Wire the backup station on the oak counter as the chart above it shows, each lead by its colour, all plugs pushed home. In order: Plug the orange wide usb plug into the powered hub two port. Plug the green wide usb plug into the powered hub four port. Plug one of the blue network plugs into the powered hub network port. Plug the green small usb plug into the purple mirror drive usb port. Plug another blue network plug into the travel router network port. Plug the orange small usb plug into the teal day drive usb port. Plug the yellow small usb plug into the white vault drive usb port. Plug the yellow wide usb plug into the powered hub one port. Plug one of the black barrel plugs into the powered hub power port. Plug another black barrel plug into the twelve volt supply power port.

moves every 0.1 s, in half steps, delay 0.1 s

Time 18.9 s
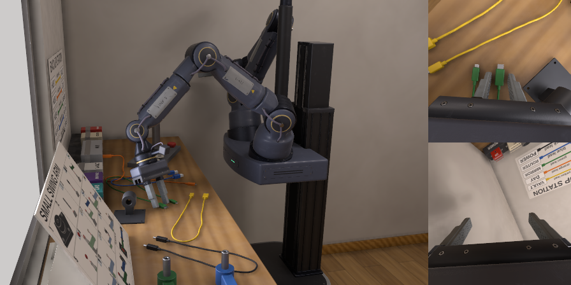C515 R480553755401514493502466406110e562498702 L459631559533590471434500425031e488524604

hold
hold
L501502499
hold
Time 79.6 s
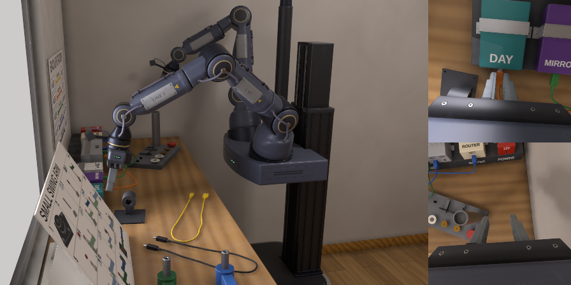C515 R434585735457590490479500598040e527494749 L419620563478597491477504597012e499526581

L500498500
hold
L499498499
L497500500
L494498497
L492498497
hold
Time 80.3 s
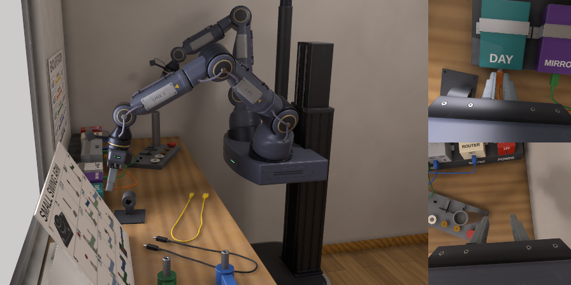C515 R434585735457590490479500598040e527494749 L419620563479597491477504597012e499526581

hold
hold
L492498497
L490498496499500504500
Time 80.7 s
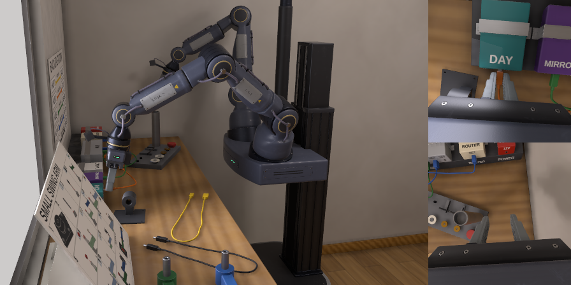C515 R434585735457590490479500598040e527494749 L418620563479597491477504597012e499526581

L487498496
L484498496
L483498494
L480498494499500507500
